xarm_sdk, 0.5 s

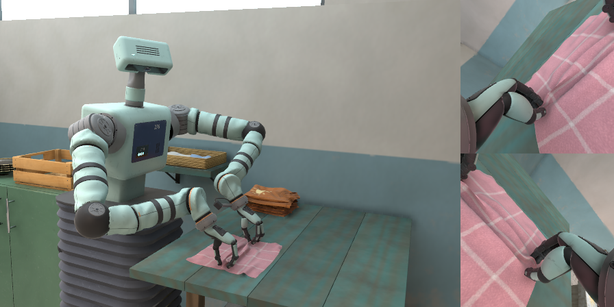R 464 -149 813, 4 0 -100, 100 3 4, 17, tips 12 22 104, 18 52 105, 4 51 105. L 463 53 811, -1 0 -100, -100 -2 1, 0, tips 13 -35 103, 18 -47 104, 4 -48 104. Base. Camera 944 -1212 1324, -40 90 -16, 91 41 3
right.set_servo_cartesian([464.1, -149.0, 813.2, 177.9, -0.1, 91.5])
right.set_gripper_position(184)
right.move_thumb(11.9, 21.7, 104.5)
right.move_index(17.6, 52.0, 105.3)
right.move_middle(3.9, 51.4, 105.3)
left.set_servo_cartesian([462.6, 53.3, 811.3, 179.5, 0.0, -88.6])
left.set_gripper_position(4)
left.move_thumb(13.0, -35.0, 102.7)
left.move_index(17.6, -47.4, 104.0)
left.move_middle(3.8, -48.5, 103.9)
base.move(0.0, 0.0, 0.0)

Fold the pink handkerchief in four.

right.set_servo_cartesian([469.4, -149.5, 808.0, 176.7, 0.0, 91.2])
right.set_gripper_position(0)
right.move_thumb(12.9, 21.0, 104.4)
right.move_index(17.6, 41.6, 105.5)
right.move_middle(3.9, 41.9, 105.5)
left.set_servo_cartesian([462.8, 53.1, 810.0, 179.4, 0.0, -88.6])
left.set_gripper_position(0)
left.move_thumb(13.9, -39.0, 101.7)
left.move_index(17.6, -44.4, 103.0)
left.move_middle(3.8, -46.9, 104.1)
base.move(0.1, 0.2, 0.0)
